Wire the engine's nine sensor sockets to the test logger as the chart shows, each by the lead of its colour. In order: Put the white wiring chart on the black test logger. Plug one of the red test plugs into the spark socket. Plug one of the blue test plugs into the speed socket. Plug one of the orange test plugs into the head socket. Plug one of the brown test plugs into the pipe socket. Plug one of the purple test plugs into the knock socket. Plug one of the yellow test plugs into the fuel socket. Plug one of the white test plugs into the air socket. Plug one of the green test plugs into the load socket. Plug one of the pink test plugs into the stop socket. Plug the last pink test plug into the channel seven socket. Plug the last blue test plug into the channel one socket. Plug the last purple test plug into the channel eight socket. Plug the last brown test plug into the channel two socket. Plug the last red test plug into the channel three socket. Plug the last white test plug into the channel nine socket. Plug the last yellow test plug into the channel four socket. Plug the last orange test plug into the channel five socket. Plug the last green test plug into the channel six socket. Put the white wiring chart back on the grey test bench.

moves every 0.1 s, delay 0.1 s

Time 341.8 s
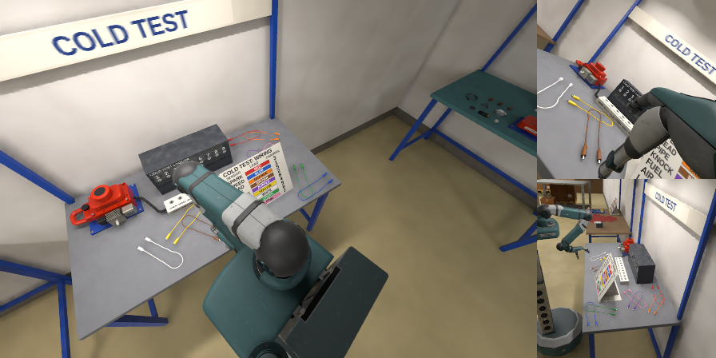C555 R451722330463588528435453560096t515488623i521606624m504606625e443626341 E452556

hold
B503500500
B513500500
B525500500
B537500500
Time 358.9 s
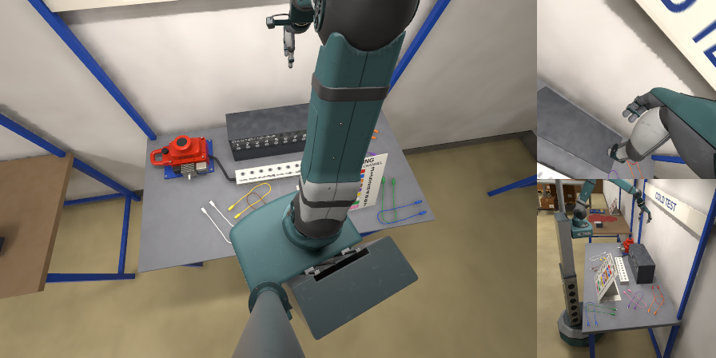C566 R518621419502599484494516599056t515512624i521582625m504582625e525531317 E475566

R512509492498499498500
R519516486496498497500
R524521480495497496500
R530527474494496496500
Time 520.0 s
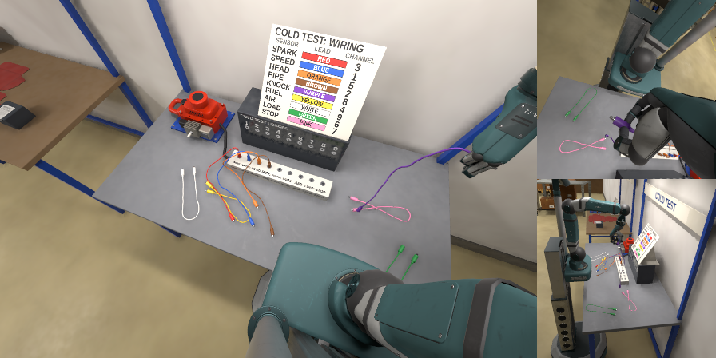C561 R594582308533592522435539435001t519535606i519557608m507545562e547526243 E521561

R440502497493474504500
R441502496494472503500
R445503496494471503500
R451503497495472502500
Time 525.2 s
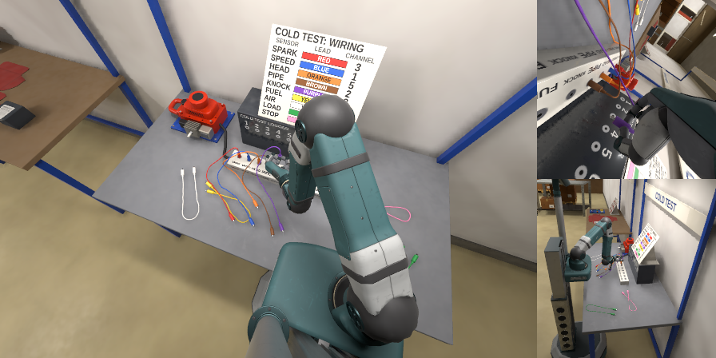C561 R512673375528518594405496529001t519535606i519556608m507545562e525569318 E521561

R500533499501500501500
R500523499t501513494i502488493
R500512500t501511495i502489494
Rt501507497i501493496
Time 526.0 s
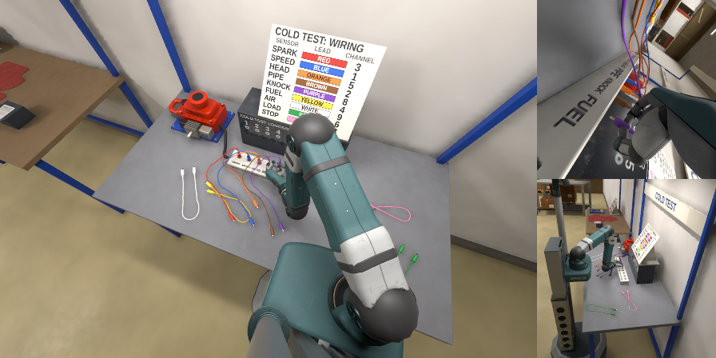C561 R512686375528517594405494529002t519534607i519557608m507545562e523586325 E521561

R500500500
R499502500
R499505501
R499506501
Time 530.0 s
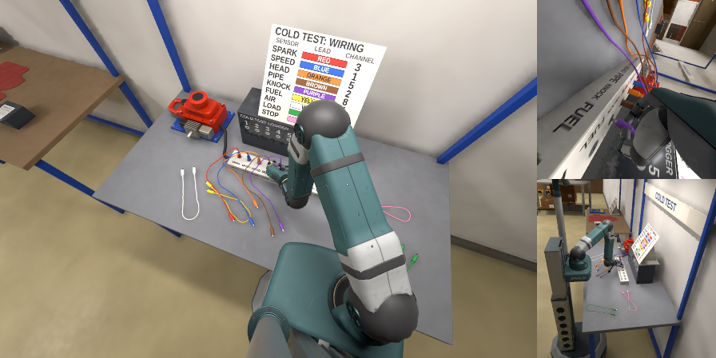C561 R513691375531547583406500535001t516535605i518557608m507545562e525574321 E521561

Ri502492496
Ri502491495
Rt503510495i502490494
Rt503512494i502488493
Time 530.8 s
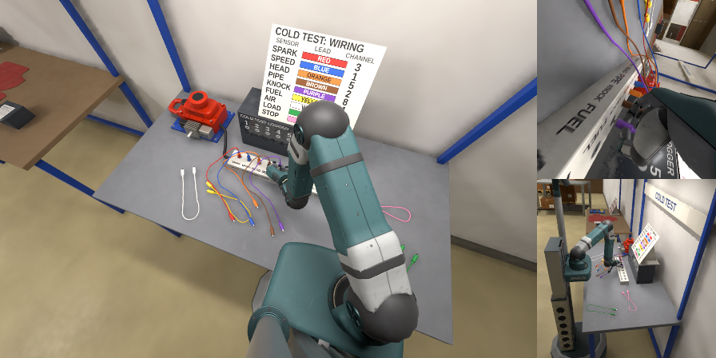C561 R513691375531547583406500535001t516535605i519557609m507545562e525575322 E521561

R500502496
R500504497t504515492i503485491
R500505498t504516490i504484489
R501506499
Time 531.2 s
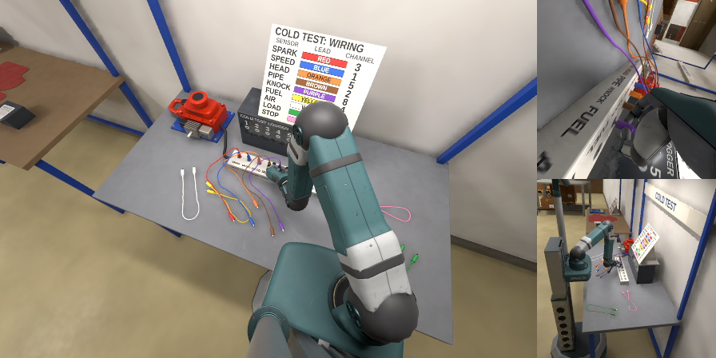C561 R513692374531547583406499535001t515535605i518558609m507545562e525576322 E521561

R501506499
R501507499
R501507499
R501507499
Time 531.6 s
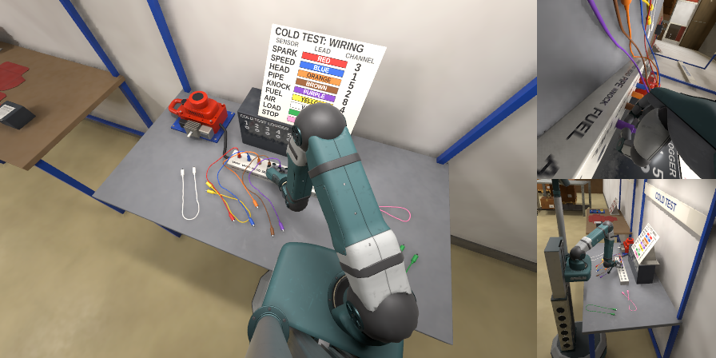C561 R513693374531547583406499535001t515535605i518558609m507545562e525577323 E521561

R501507499
R501507499
Rt505515492i504483489
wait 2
R501503499t503508496i502491495
R501501499t500500499i500499500
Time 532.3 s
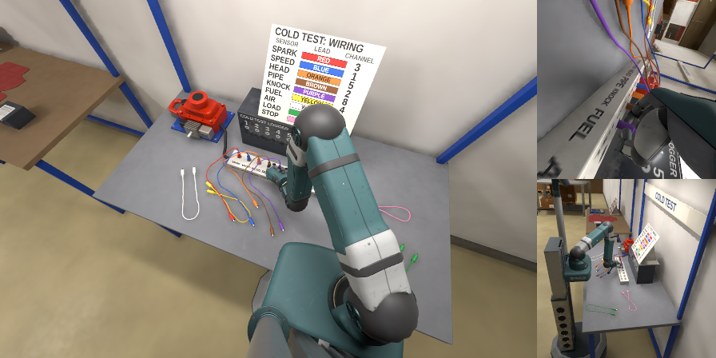C561 R513694374531547583406499535001t514536605i518558609m507545562e524578323 E521561

R501500499t500498500i500502500
R500499498t499496501i499504500
R498495494500499499500t500493499i499509499m500499503
R496487488500498500500t501492502i499509498m500498507
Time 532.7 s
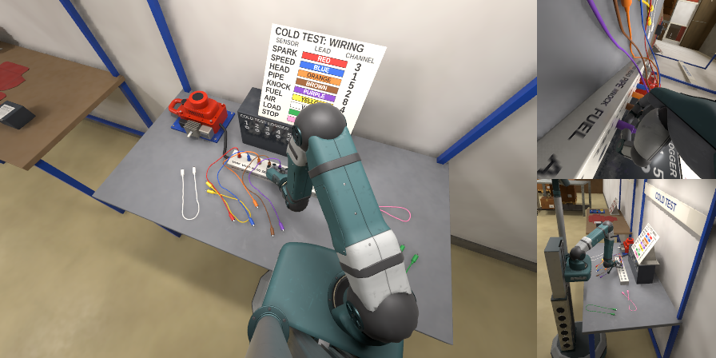C561 R513693374531547583406499535004t514533605i518561609m507545562e525577322 E521561

R495476483500498500500t503496501i500505499m500499509
R494466482500498501500i500500499m500499507
R491457486497499505500i500498500m499501505
R489453490493502510500i500499500
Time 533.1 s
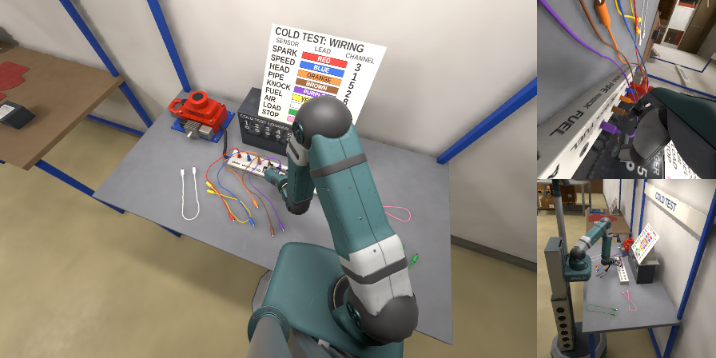C561 R511684367528547584405499532013t516527606i517568608m507543571e524567317 E521561

R487463493490505514500
R485476495488507518500m500500501
R483487497486509520500
R482492496484510521500
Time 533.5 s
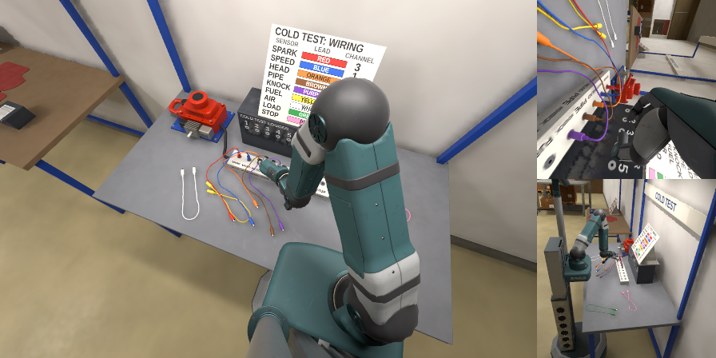C561 R505669364522563575409485539013t517527606i517567608m506544573e527550303 E521561

R482495495484510521500
R482497495484511521500
R482498496484512520500
R482499496484512520500
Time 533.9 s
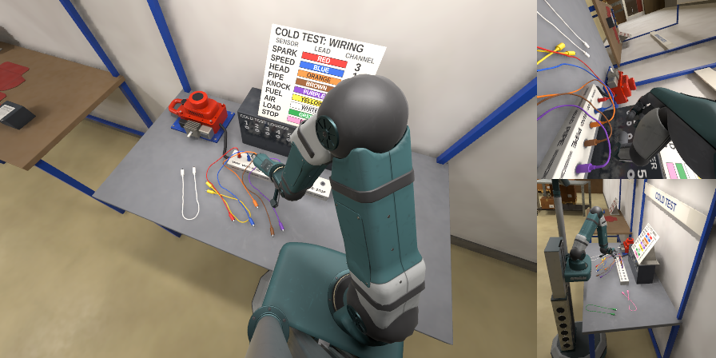C561 R498667361511581557421472555013t517527606i517567608m506543574e527545298 E521561

R482499495484513520500
R482499495484513519500
R483499495484514519500
R483499494484514519500
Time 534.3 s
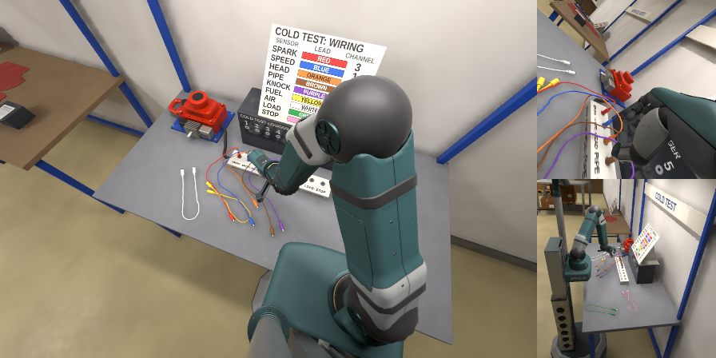C561 R489667358491594533446467578013t517527606i517567608m506543574e526544295 E521561

R483500494484514518500
R484500494484514517500
R484501493484515516500
R484500493484515516500
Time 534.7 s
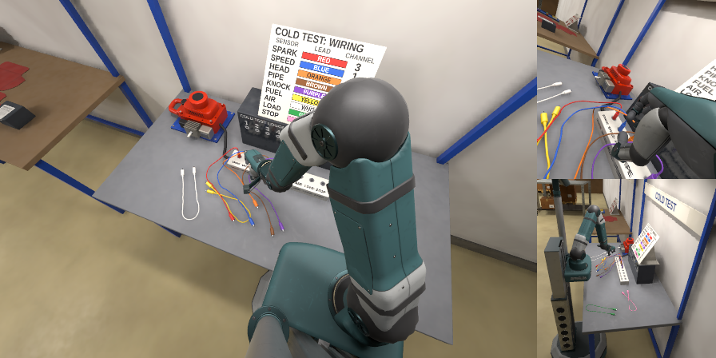C561 R481667355471594515472477593013t517527606i517567608m506543574e525543294 E521561

R484501493485515515500
R485501492485515514500
R487501492487513513500
R489500493489511511500
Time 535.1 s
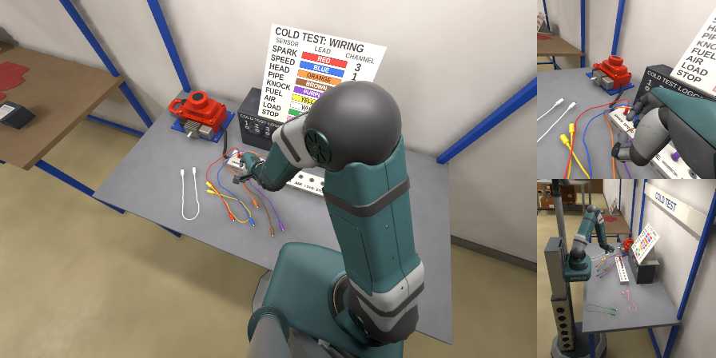C561 R474667351452587502497496600013t517527606i517567608m506543574e523543293 E521561

R491500495491509508500
R494500497494506505500
R497500498497503502500
R499500499499501501500
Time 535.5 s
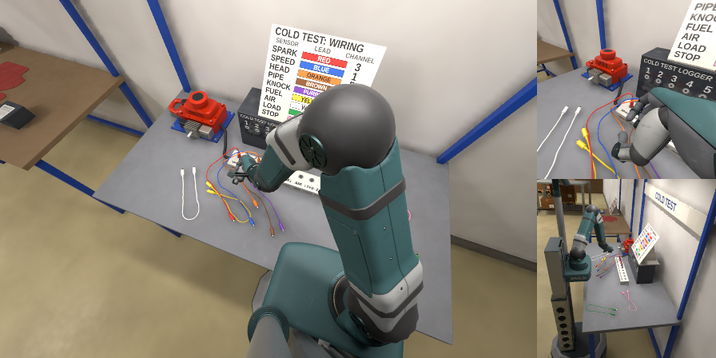C561 R470667349441581498510510599013t517527606i517567608m506543574e521544292 E521561

hold
hold
B499500499
B491500500
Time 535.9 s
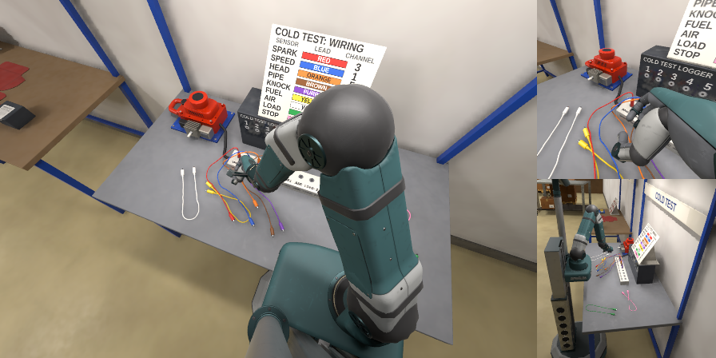C561 R469667349440580498511511599013t517527606i517567608m506543574e521544292 E521561

B476500500
B461500501
B452500502
B450500502
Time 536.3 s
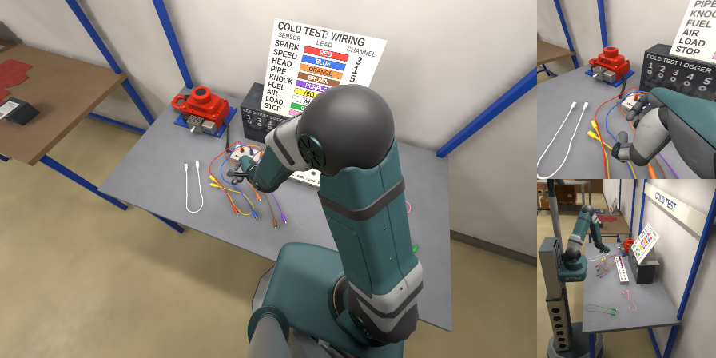C561 R469667349440580498511511599013t517527606i517567608m506543574e522544294 E521561

B457500502
B470500501
B487500501
hold
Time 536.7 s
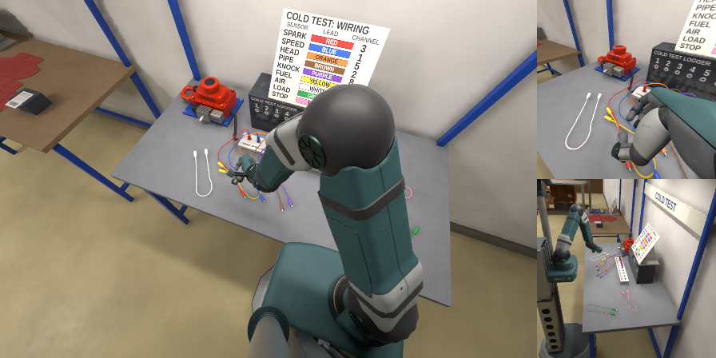C561 R469667349440580498511511599013t517527606i517567608m506543574e522544294 E521561

hold
hold
hold
hold
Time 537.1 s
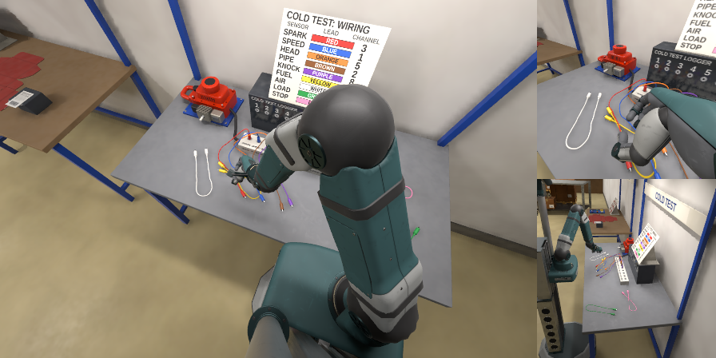C561 R469667349440580498511511599013t517527606i517567608m506543574e521544292 E521561

hold
hold
hold
R497502505
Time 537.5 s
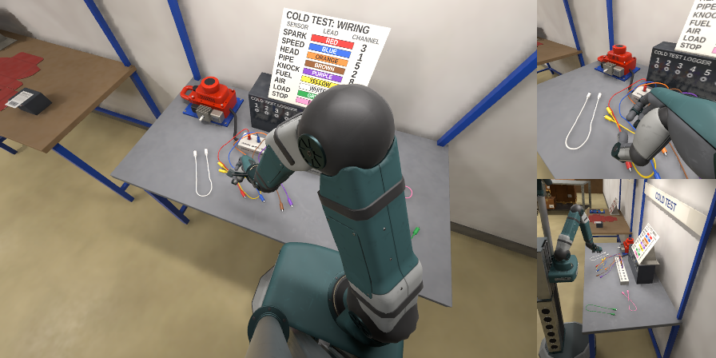C561 R469667349440580498511511599013t517527606i517567608m506543574e521544292 E521561

R494506512501500501500i500499500
R489511521502501502500
R485514528502501502500
R481517536503501502500
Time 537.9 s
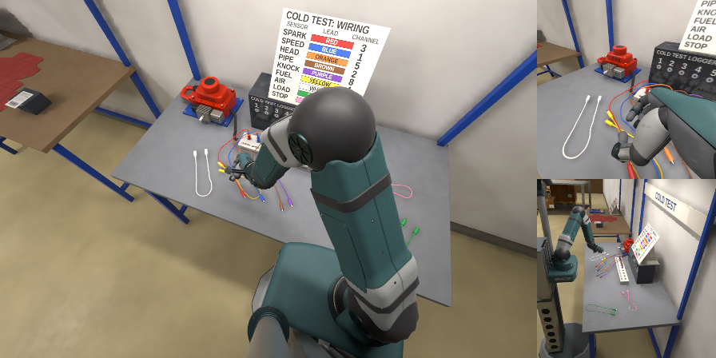C561 R465671355439579500512509599012t517527606i517566608m506543574e519547295 E521561

R478520541504501503500
R477522544504502503500
R477523546504502503500
R478522545504502503500
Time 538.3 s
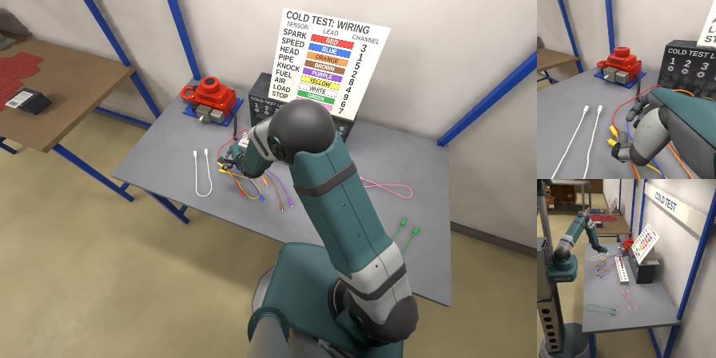C561 R455679373436577504513505599012t517527606i517566608m506543574e513560305 E521561

R480522541504502503500
R488524527503501503500
R497527511
R502524503
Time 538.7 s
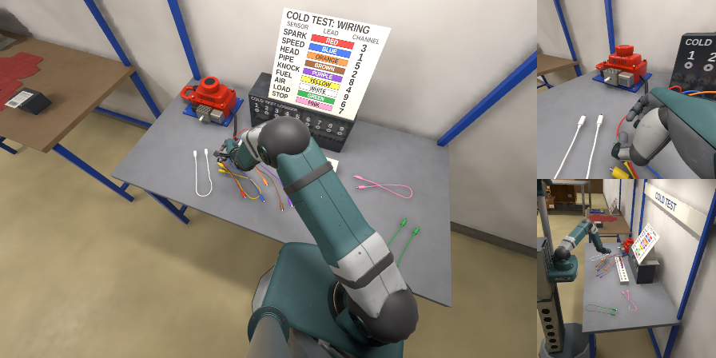C561 R448688386434575508514502599012t517527606i517566608m506543574e508577314 E521561

R502518501
R501510501
hold
hold
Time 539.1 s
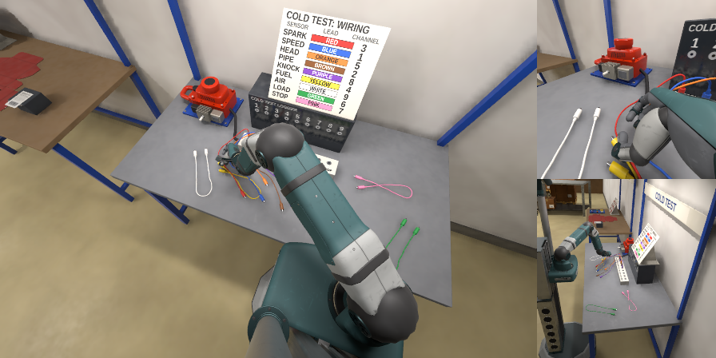C561 R448696387433574509515502599012t517527606i517566608m506543574e507584316 E521561

hold
R494502497500498498500
R488505493500496497500
R484507491499495496500
R483508490499494496500
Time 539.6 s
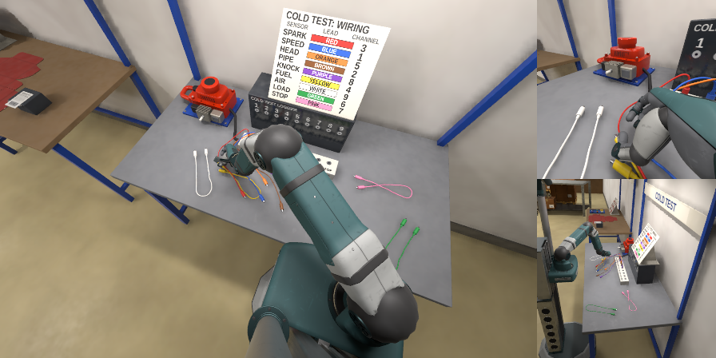C561 R446697386434575507513501599012t517527606i517566608m506543574e505584316 E521561

R483508490500494496500
R483508491500494496500
R484511491499495496500
R488514493499496497500
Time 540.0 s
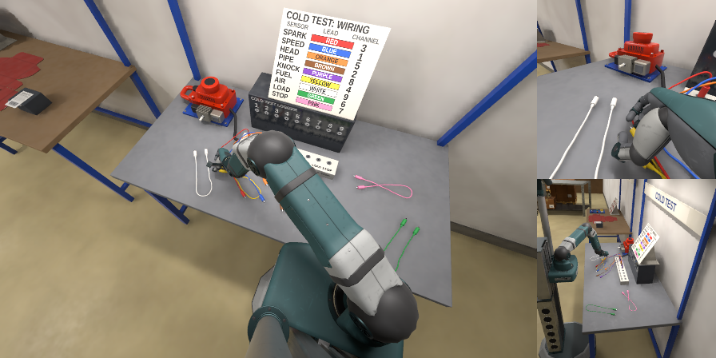C561 R438701382439579501503502600012t517527606i517566608m506543574e502587314 E521561

R495516495
R502516496
R510509496
R517504495500501500500m500500501
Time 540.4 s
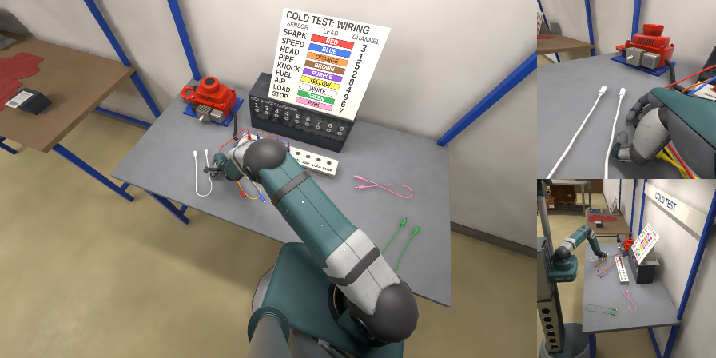C561 R436708379442581498500502600012t517527606i517566608m506543574e500592314 E521561

R522504493499502500500
R521501494500503500500
R519500494
R516500495500502500500
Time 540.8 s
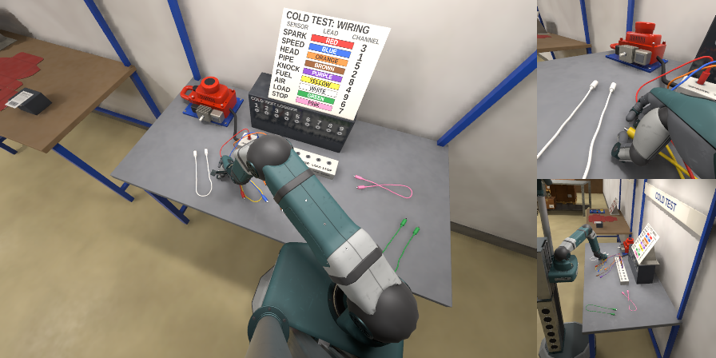C561 R444709377442581500502502600012t517527606i518566607m506543574e502590315 E521561

R510500497
hold
hold
hold
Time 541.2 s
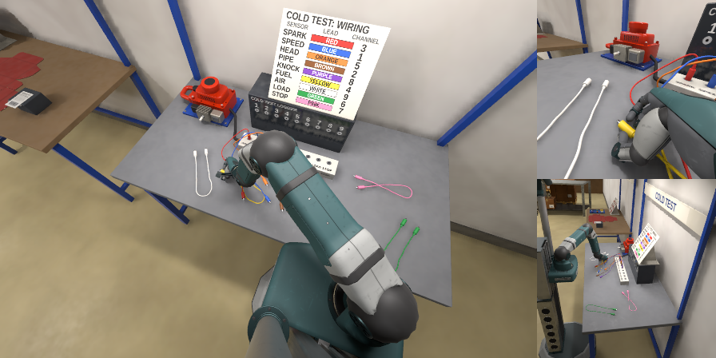C561 R448709376442581501504502600012t517527606i517566607m506543575e503588315 E521561

hold
hold
R500501499
hold
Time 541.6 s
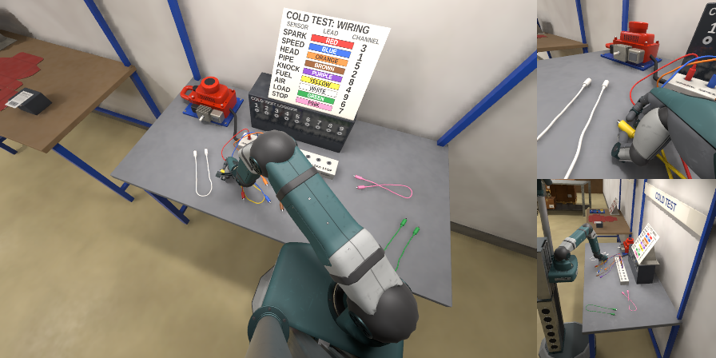C561 R448709376442581501504502600012t517527606i517566607m506543575e503588315 E521561

hold
hold
R501501498
R503501497i499500501
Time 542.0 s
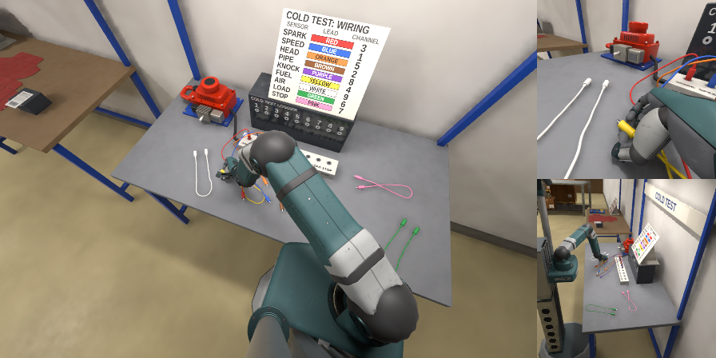C561 R448709376442581501504502600012t517527606i517566607m506543575e503588315 E521561

R504501496
R504501497
R502501498
hold
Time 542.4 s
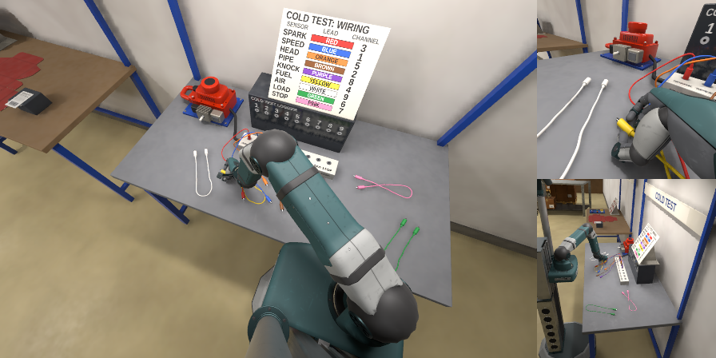C561 R450708375442581501504501600012t517527606i517566608m506543575e503587315 E521561

hold
hold
R501501499t500502500i500497500
Rt501505500i501494500
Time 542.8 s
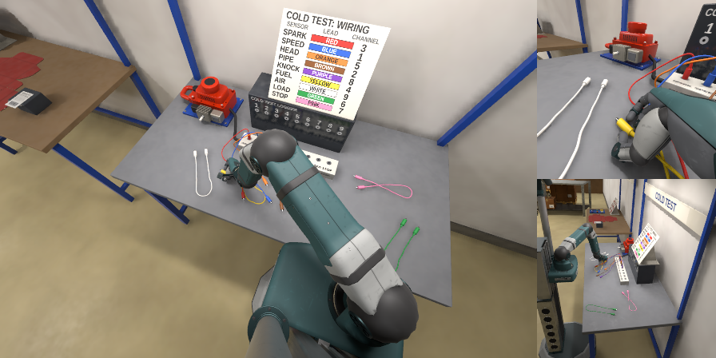C561 R450708375442581501504502600012t517527606i517566608m506543575e503587315 E521561

hold
Ri501495500
R500501499t500502500i501495500
Rt500503498i501494497m500500498
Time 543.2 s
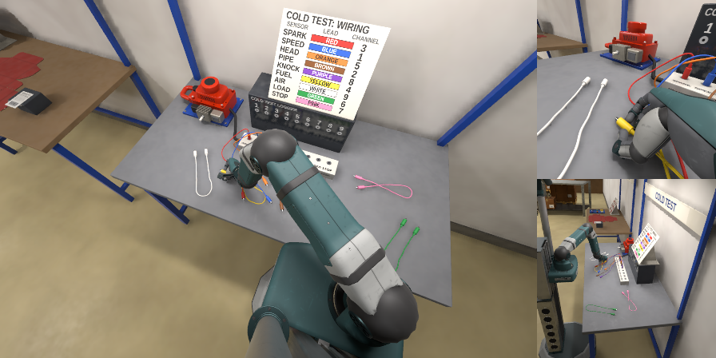C561 R450709375442581501504502600006t518532607i518561608m506543575e504587315 E521561

Rt501509495i502490494m500500497
Rt502514492i503486491m500500497
R500499500t501509495i501491494m500500497
R500498500t501510496i502490495m500500497
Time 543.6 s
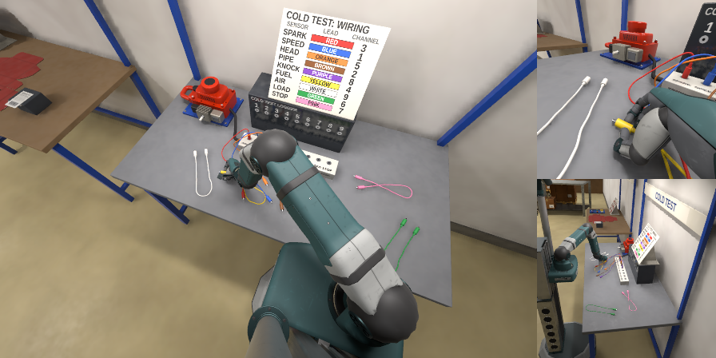C561 R450709374442581501504502600002t518534605i518558607m506544572e504587315 E521561

R500496500m500500497
R500494500t501507498i502491496m500500497
R500491500t501505499i501493497m500500497
R500488500m500500497
